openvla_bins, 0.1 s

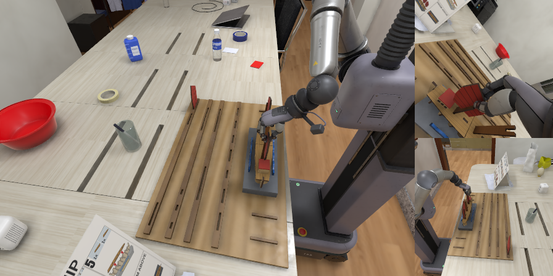R 182 0 666, 3 68 73, -98 -13 16, 0, tips 13 32 104, 20 44 105, 5 44 105, -8 36 47. Base. Camera 711, -5 -69 -73

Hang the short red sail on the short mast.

128 128 128 128 128 128 0 128 128 128 128 128 128 128 128 128 128 128 128 128 128 128
